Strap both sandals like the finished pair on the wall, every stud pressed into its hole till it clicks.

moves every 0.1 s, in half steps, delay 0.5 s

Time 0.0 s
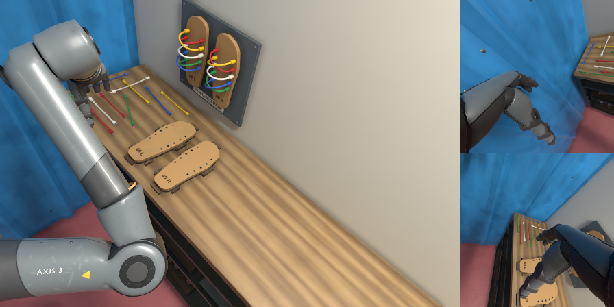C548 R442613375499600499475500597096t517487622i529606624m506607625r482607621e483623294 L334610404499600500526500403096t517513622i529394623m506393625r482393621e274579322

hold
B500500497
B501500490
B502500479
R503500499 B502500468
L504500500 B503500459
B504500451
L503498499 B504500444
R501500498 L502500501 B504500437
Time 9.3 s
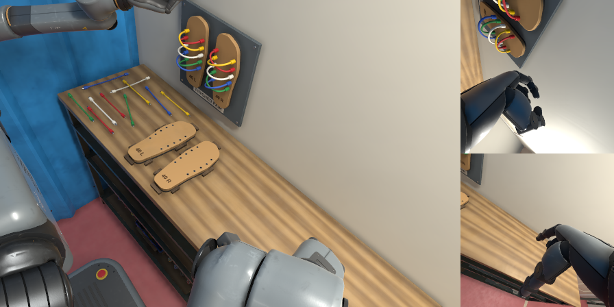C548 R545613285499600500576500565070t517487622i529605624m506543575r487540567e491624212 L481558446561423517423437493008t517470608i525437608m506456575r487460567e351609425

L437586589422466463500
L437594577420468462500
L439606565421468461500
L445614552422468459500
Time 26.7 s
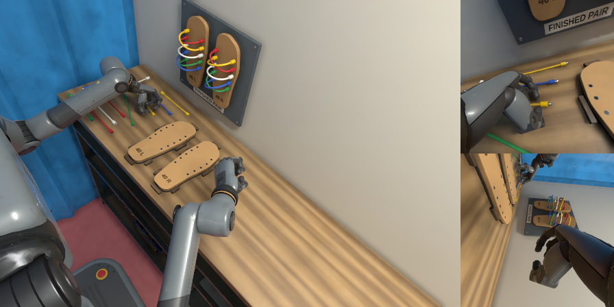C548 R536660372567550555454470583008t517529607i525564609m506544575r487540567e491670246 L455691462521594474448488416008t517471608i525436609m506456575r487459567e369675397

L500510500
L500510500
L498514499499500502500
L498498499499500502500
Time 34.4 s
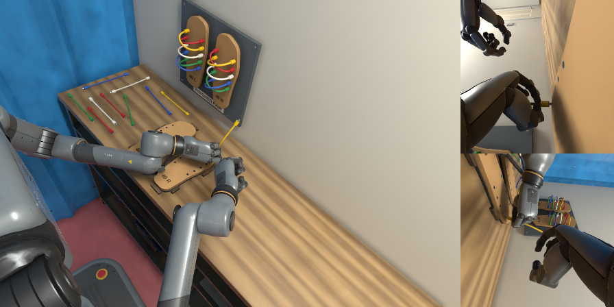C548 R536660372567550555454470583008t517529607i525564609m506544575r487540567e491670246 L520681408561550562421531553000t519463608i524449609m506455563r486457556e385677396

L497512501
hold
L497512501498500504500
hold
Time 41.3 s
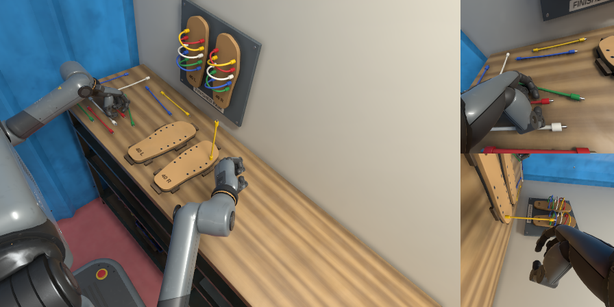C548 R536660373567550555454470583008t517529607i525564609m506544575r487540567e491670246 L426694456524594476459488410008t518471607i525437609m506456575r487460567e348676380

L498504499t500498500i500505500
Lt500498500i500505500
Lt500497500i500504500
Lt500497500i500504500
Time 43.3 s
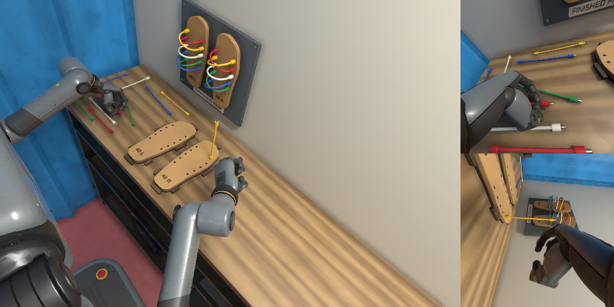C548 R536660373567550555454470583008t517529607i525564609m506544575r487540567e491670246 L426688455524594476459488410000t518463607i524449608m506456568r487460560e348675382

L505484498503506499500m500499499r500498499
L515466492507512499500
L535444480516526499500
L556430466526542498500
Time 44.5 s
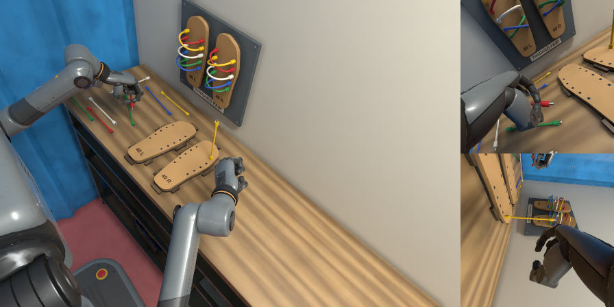C548 R536660373567550555454470583008t517529607i525564609m506544575r487540567e491670246 L448666444519598501419517444000t518463607i524449609m506455563r486457556e350670394

L607510452558544488500
L609520451561540487500
L606530454559536486500i498525478
L597538458553532485500e548526482
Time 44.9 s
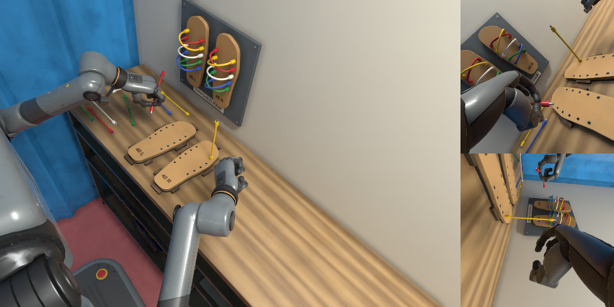C548 R536660372567550555454470583008t517529607i525564609m506544575r487540567e491670246 L469659434530590532406534491000t518463607i524449609m506455563r486457556e356667402

L573534469541524487500e539526478
L547526480528514490500i498525477e525518484
L523514492t504473482i498524479
L508504497504502497500t503477485i498521483m500500499r500499499
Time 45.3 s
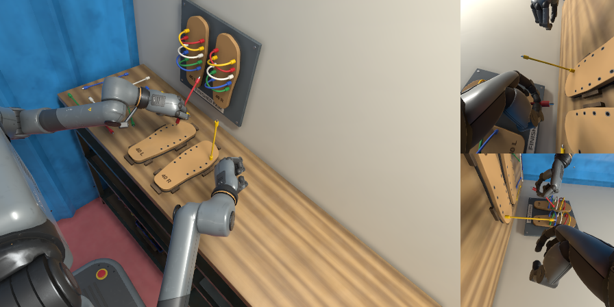C548 R536660373567550555454470583008t517529607i525564609m506544575r487540567e491670246 L493662425549567556413535535000t519462607i524449609m506455563r486457556e366669405

Lt502481488i498518486m500499498r500499498
Lt501485491i499514490
Lt501486492i499513491r500500499
Lm500501501r500500501
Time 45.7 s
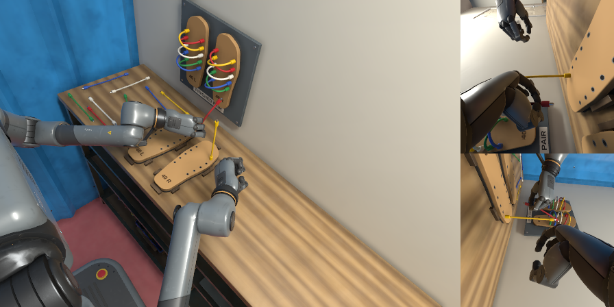C548 R536661372567550555454470583008t517529607i525564609m506544575r487540567e491670246 L505667420560550562421530553000t518462608i524449609m506455563r486457556e372673401

hold
hold
L499516502m500500501
L499532502
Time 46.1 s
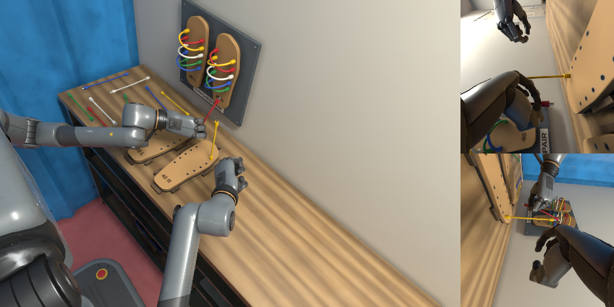C548 R536660373567550555454470583008t517529607i525564609m506544575r487540567e491670246 L505667420561549562421530553000t518463608i524449609m506454561r486457555e373673401

L500544500498500499500
L500548500
L500538500
L500522500
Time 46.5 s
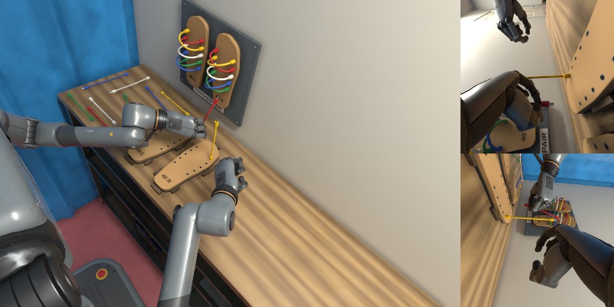C548 R536660373567550555454470583008t517529607i525564609m506544575r487540567e491670246 L505668420561549562421530553000t518463608i524449609m506455562r486456556e372673401

L500514500
L500510500
L500508500
L500508500
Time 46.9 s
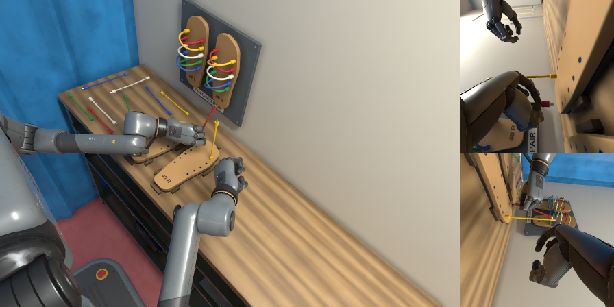C548 R536660373567550555454470583008t517529607i525564609m506544575r487540567e491670246 L505677420561550562421531553000t518463608i524449609m506455563r486456556e371676396

L499508502
L499508502
L497508501498500504500t502483490i499516488r500501501
L494508499495500504500t503480488i499518486
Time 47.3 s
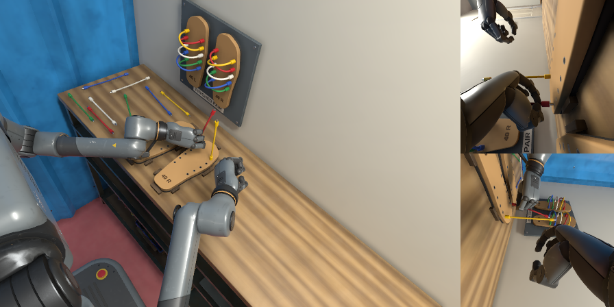C548 R536660373567550555454470583008t517529607i525564609m506544575r487540567e491670246 L505680420561550562421531553000t518463608i524449609m506455563r486456556e371677395

L491510500494500506500t503477486i498520484
L491512500494500506500t504475484i499522481
L493512501t504473481i498524478
Lt505472480i498525477
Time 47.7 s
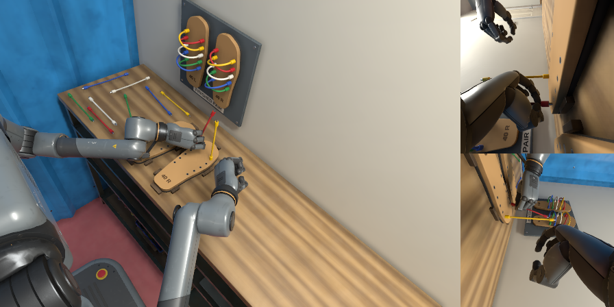C548 R536660372567550555454470583008t517529607i525564609m506544575r487540567e491670246 L505681420561550562421531553000t518463608i524449609m506455563r486457556e371677395

hold
hold
hold
hold
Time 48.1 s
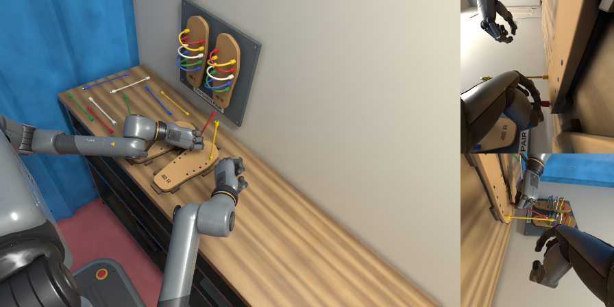C548 R536660372567550555454470583008t517529607i525564609m506544575r487540567e491670246 L504681420560553560420531552000t518462608i524449609m506455563r486457557e370675397

L498516504
L497522505
L495526504
L495526504
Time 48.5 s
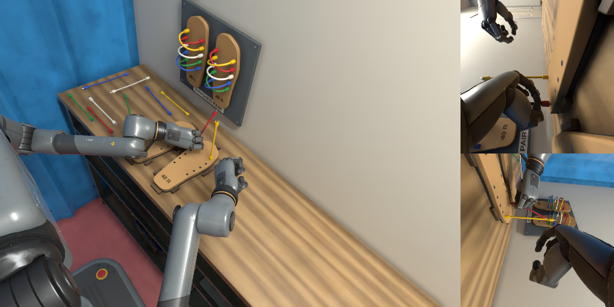C548 R536660372567550555454470583008t517529607i525564609m506544575r487540567e491670246 L504681420560553560420531552000t518462608i524449609m506455563r486457557e370675397

hold
hold
hold
hold
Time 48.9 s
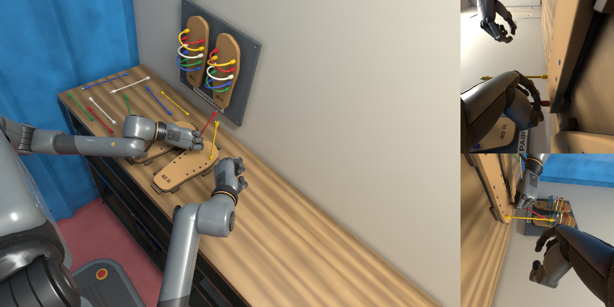C548 R536660372567550555454470583008t517529607i525564609m506544575r487540567e491670246 L504682420560553560420531552000t519462608i524449609m506455563r486457557e370676396

hold
hold
hold
hold
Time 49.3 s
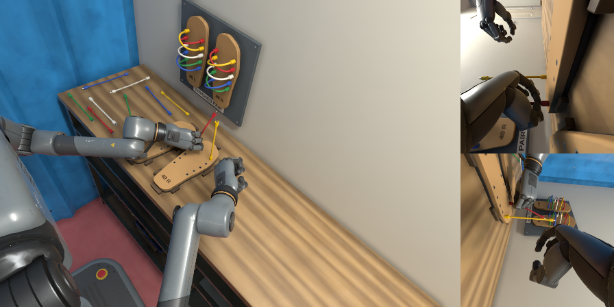C548 R536660372567550555454470583008t517529607i525564609m506544575r487540567e491670246 L504682420560553560421531552000t518462608i524448609m506455563r486457557e369676396

hold
hold
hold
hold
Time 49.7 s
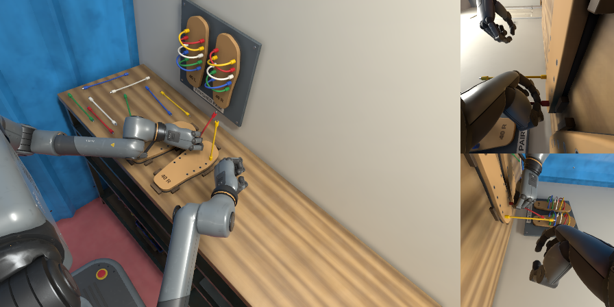C548 R536660372567550555454470583008t517529607i525564609m506544575r487540567e491670246 L504682420560553560421531552000t518462608i524449609m506455563r486457557e369676396

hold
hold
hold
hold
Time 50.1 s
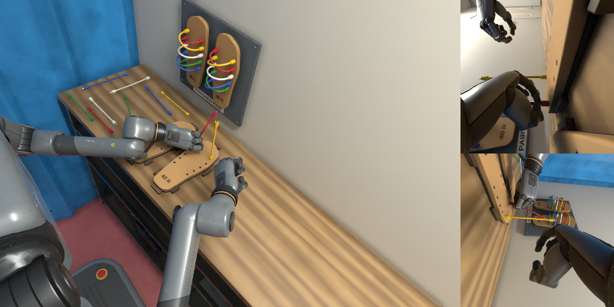C548 R536660372567550555454470583008t517529607i525564609m506544575r487540567e491670246 L504682420560553560421531552000t518462608i524449609m506455563r486457557e369676396

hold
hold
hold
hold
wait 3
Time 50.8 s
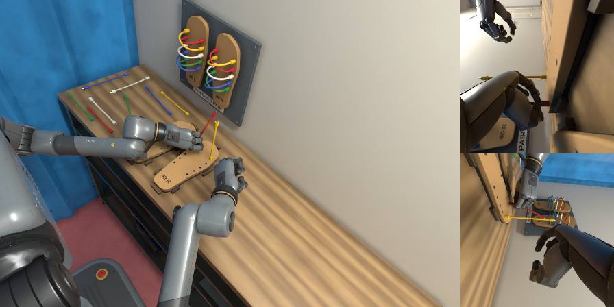C548 R536660372567550555454470583008t517529607i525564609m506544575r487540567e491670246 L504682420560553560421531552000t518462608i524449609m506455563r486457557e369676396

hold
L495512504t504474481i498524478m500500501
L496502503t502484489i499514488m500501504r500501503
L496500503t500502497i501495497m500500506r500503506
Lt499513501i502484500m500502508r500501507
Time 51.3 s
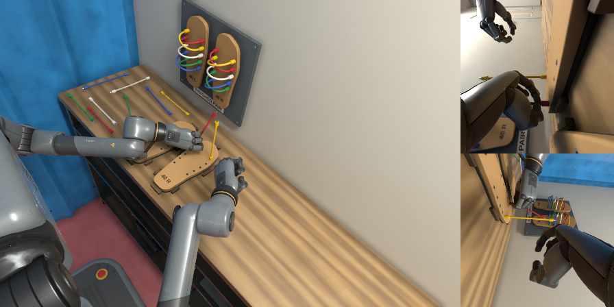C548 R536660372567550555454470583008t517529607i525564609m506544575r487540567e491670246 L504682420560553560421531552000t518462608i524449609m506455563r486457557e369676396

Lt499516502i502483501m500501508r500501506
Li501486501m500500505r500500506
L496498495t500504500i501495501m500499503r500500505
L491498491t500500499i500501500r500500504
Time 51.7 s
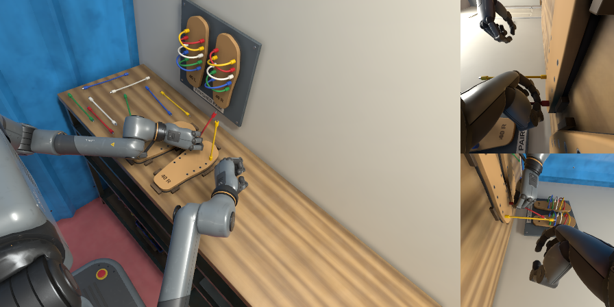C548 R536661372567550555454470583008t517529607i525564609m506544575r487540567e491670246 L504682420559554560420530552000t518462607i524448609m506455565r487458558e369675397

L481492481i500502500r500500501
L470484471496498500500r500500499
L467472469484494496500r500500498
L470460475472488492500
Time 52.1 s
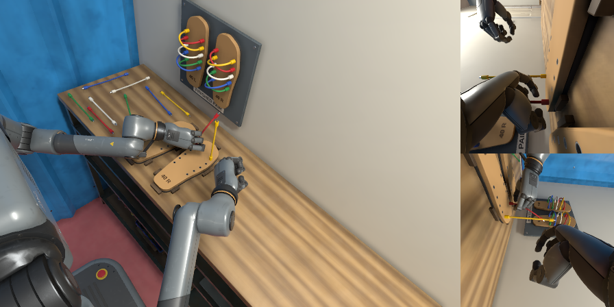C548 R536660373567550555454470583008t517529607i525564609m506544575r487540567e491670247 L503682420559554560420530552017t517476609i526430609m506456574r487460567e369675397

L481452488459484487500
L489446499447480485500
L494446503440478482500
L494450506438478481500e532528444
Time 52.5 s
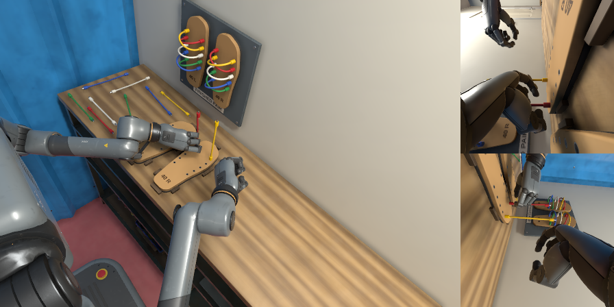C548 R536660373567550555454470583008t517529607i525564609m506544575r487540567e491670246 L498680415559556559420532550016t517476608i526432609m506456575r487460568e364676393

L496454507439478479500
L496456507441480478500
L496464507441480478500
L496468507440480477500e523510465
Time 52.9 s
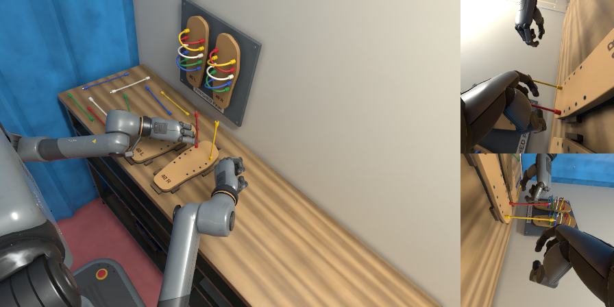C548 R536660373567550555454470583008t517529607i525564609m506544575r487540567e491670246 L494669413558568545419553524016t517476608i526432609m506456575r487460567e366681385

L498470508441482475500e506502489
L498474508441482475500e500500496
L497480510439482474500e498502490
L498484508440484473500e496502486
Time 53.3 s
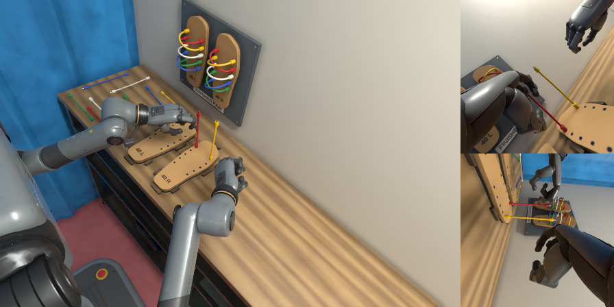C548 R536660372567550555454470583008t517529607i525564609m506544575r487540567e491670246 L493659413565573521429568483016t517476608i526432609m506456575r487460567e374686372

L501490507441486471500e495502484
L501494507441486471500e498502478
L500498509441486471500e498504474
L503500508442486469500e500504470
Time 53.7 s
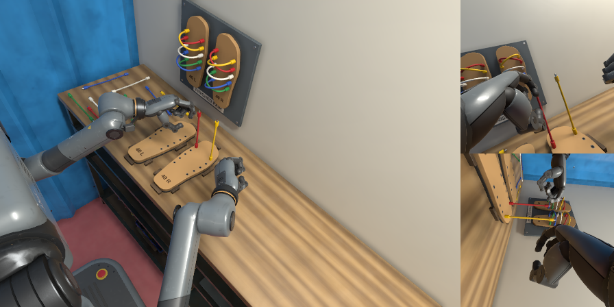C548 R536660373567550555454470583008t517529607i525564609m506544575r487540567e491670246 L493653414577564498446562443016t517476608i526432609m506456575r487460567e375686370

L503506508442486469500e502502467
L503510508441488466500e505502464
L504514509442490465500e507502461
L505516507444490466500e512500461
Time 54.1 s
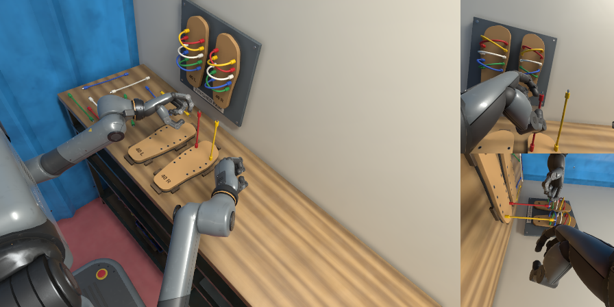C548 R536660373567550555454470583008t517529607i525564609m506544575r487540567e491670246 L493650415589541482465539415016t517476608i526432609m506456575r487460567e374686366

L508518506446490469500e515500463
L512520507451492472500e520500467
L522516505465496477500e526498477
L529510502478498486500e529498488
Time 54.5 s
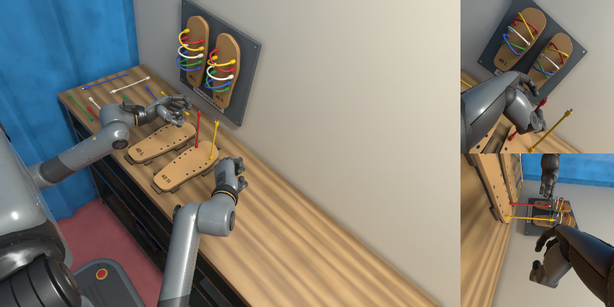C548 R536660372567550555454470583008t517529607i525564609m506544575r487540567e491670246 L494650417597508479479504402016t517476608i526432609m506456575r487460567e375687358

L525504500489498494500e524500497
L519502499e514500503
L510498498
hold
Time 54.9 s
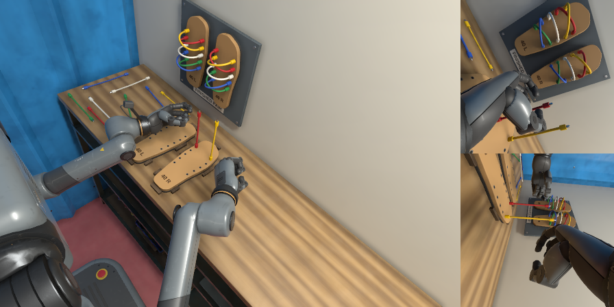C548 R536660372567550555454470583008t517529607i525564609m506544575r487540567e491670246 L497653419597479487482471406016t517476608i526432609m506456575r487460567e379687351

hold
L506502497t500497500i500503500
L514504494t500495500i500505500e507500504
L512502495e503502508
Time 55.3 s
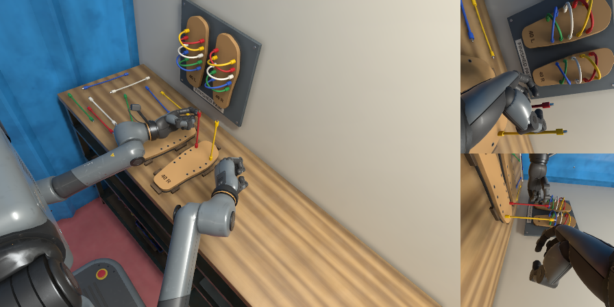C548 R536660372567550555454470583008t517529607i525564609m506544575r487540567e491670246 L502654419596474490481465408016t517476608i526432609m506456575r487460567e383687351

L505502498i500505500e500502509
L503500499i500505500e500500504
Lt500499500i500505500e499500502
Lt500498500i500505500
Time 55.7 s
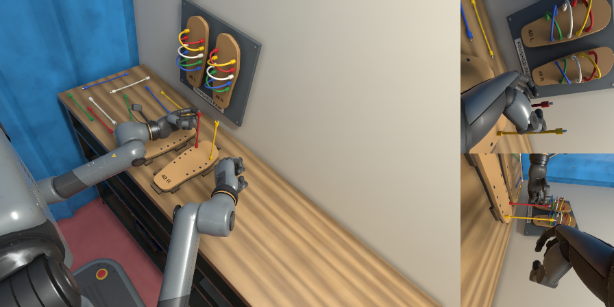C548 R536660373567550555454470583008t517529607i525564609m506544575r487540567e491670246 L503654418596474490481465408014t517474608i526433609m506456575r487460567e384687351

Lt500497500i500505500
Lt500497500i500505500
Lt500496500i500505500
Lt500496500i500505500
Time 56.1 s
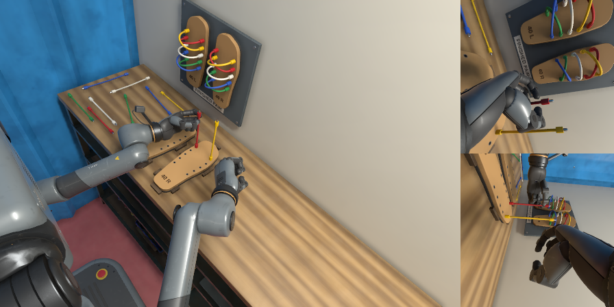C548 R536660373567550555454470583008t517529607i525564609m506544575r487540567e491670246 L504654418596474490481465408006t518471608i525440609m506456575r487460567e384687353

Lt500496500i500505500
Lt500495500i500505499
Lt500499499i500502499
Lt501487493i499512492m500500498r500500498
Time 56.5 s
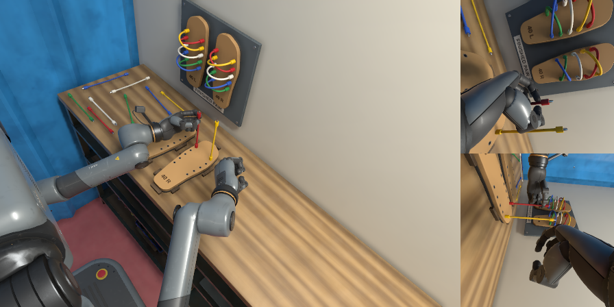C548 R536660373567550555454470583008t517529607i525564609m506544575r487540567e491670246 L504654418596474490481465408000t518468608i525446609m506456575r487460567e384687353

Lt503477486i498521483m500500497r500500497
Lt505470479i498526475r500500497
Li498525476m500500497r500500497
Lt505472481m500500497r500500497
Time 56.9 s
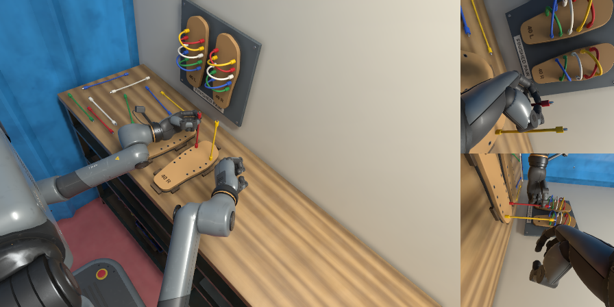C548 R536660373567550555454470583008t517529607i525564609m506544575r487540567e491670246 L504654418596474490481465408000t518466609i524448610m506456575r487460567e384687353

Li498524478m500500497r500500497
Lm500500497r500500497
Lm500500497r500500497
Lt505473481i498524477m500500497
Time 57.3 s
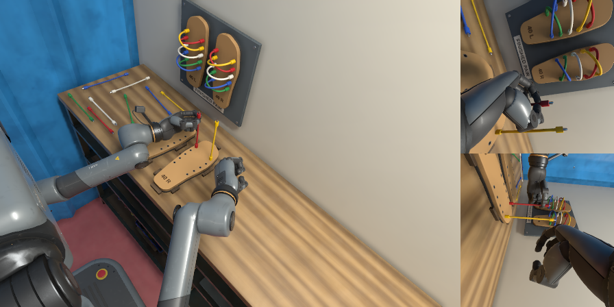C548 R536660372567550555454470583008t517529607i525564609m506544575r487540567e491670246 L504654418596474490481465408000t518463607i524450608m506456572r487460564e384687353

Lm500500497r500499498
Lm500500497r500499498
hold
L501500498502502501500r500499499
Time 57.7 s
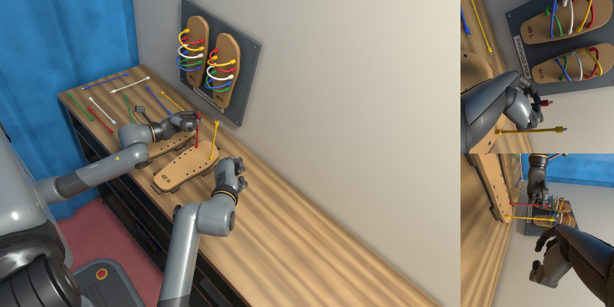C548 R536660372567550555454470583008t517529607i525564609m506544575r487540567e491670246 L504654418596474490481465408000t518463607i524450608m506456568r487460560e384687353

L501500489513502509500m500499499
L504502480525502518500r500499499e479502532
L506502476530502520500e469502554
L507504474533504522500e466498568
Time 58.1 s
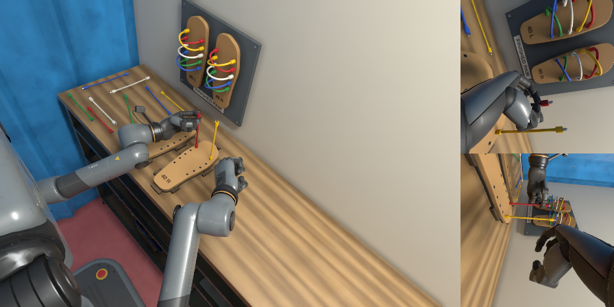C548 R536660372567550555454470583008t517529607i525564609m506544575r487540567e491670246 L504654418596474490481465408000t518463607i524450608m506456564r487459558e384687353

L506506472537506524500e470494570
L507506470541506526500
L507508470542506527500
L508510468544508528500
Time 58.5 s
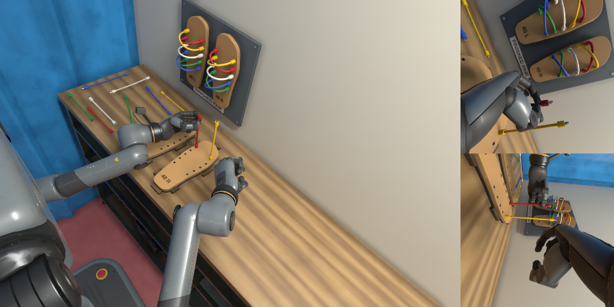C548 R536660372567550555454470583008t517529607i525564609m506544575r487540567e491670246 L505655414598484486482476405000t518463607i524450608m506455563r486458557e380687360

L509512471546510529500
L508514472548510530500
L508518472550510529500
L509520475550512529500
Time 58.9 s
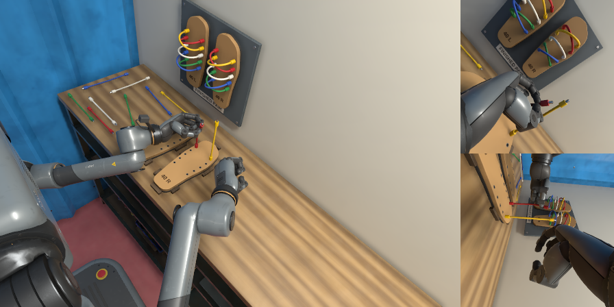C548 R536660373567550555454470583008t517529607i525564609m506544575r487540567e491670246 L507657408598508481481501402000t518463607i524450608m506455563r486458556e375686372

L509520480549512531500e506468571
L508520481551512532500e510462571
L507520486552514530500e514462564
L508520489552516530500e517462559
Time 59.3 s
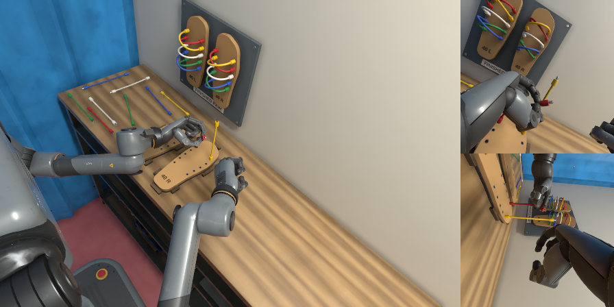C548 R536660373567550555454470583008t517529607i525564609m506544575r487540567e491670246 L508661402592536483472530409000t518463607i524450608m506455563r486458556e374682385

L509520491552516530500e520460556
L509520496551516527500e522458552
L507520499551516527500e522458548
L509516500551518527500e524458544
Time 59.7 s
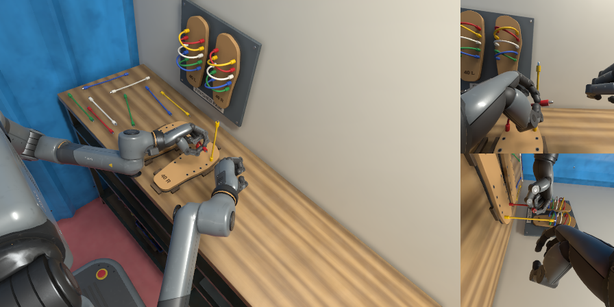C548 R536660373567550555454470583008t517529607i525564609m506544575r487540567e491670246 L510667398580560495455554429000t518463607i524450608m506455563r486458556e376675399

L510514503550518526500e526458541
L509514505549518523500e524458535
L508514506547518523500e523458533
L507512508545518522500e524460528
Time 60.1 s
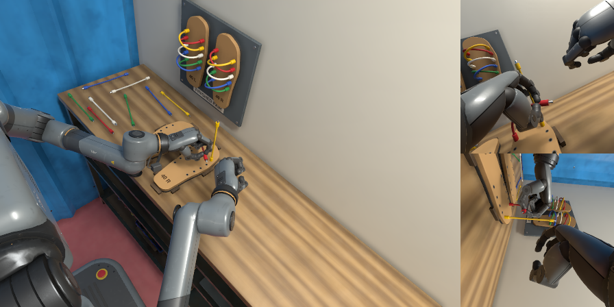C548 R536660373567550555454470583008t517529607i525564609m506544575r487540567e491670246 L511672397565574514435565460000t518463607i524450608m506455563r486458556e380666410

L507510508542516520500e521462525
L507508508540516519500
L508506511538516518500
L507506508536516517500
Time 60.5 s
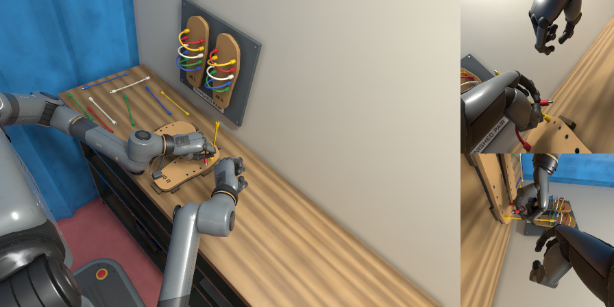C548 R536660373567550555454470583008t517529607i525564609m506544575r487540567e491670246 L513675399554576536420560495000t518463607i524450608m506455563r486458556e386657418

L505504507533514515500
L505502507527512512500
L503502504514508507500
hold
